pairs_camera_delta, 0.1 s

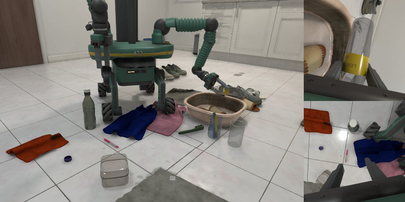R -239 -179 1015, -1 93 37, 33 -34 88, 60. L 473 -61 1338, 58 62 -52, 28 -76 -59, 56. Base. Camera 600, 2 -93 -36

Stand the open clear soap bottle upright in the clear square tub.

R: position x=+0 y=+0 z=+0 rotation rx=+0.0 ry=+0.0 rz=-0.1 | L: position x=-12 y=-22 z=-14 rotation rx=-3.8 ry=-5.0 rz=+14.0 grip=-4 | base forward=+0 left=+0 turn_left=+0.0
